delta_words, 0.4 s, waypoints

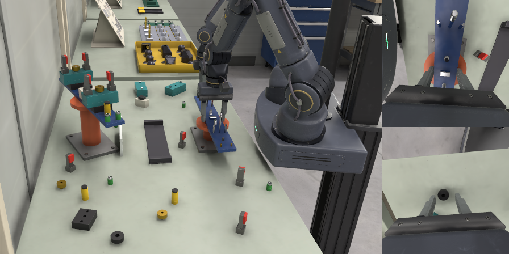R 81 645 1676, 0 100 0, 17 0 -99, 49. L 102 598 1256, 0 100 0, -99 0 -16, 56. Base. Camera 1536, 2 45 89, 100 -4 0

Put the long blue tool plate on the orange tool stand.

R right 0 L right 0 tipaway 0 open 15 B500500500
